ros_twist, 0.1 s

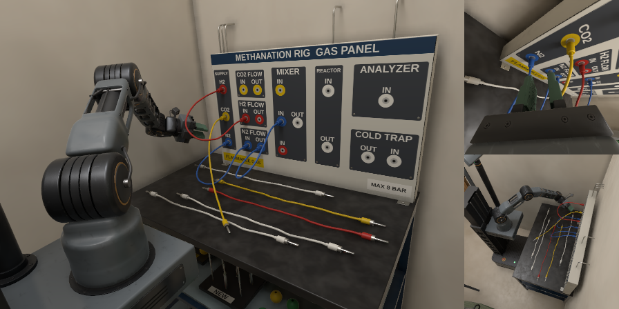R 660 280 178, 84 -41 -35, 14 -47 87, 22. Base. Camera -157 -483 485, 74 57 -35, 58 -81 -10

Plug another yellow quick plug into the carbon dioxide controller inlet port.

twist: {linear: {x: -0.195, y: 0.004, z: -0.143}, angular: {x: 0.55, y: 0.35, z: 0.08}}
gripper: {position: 0.022}
cmd_vel: {linear: {x: 0.000, y: 0.000}, angular: {z: 0.00}}
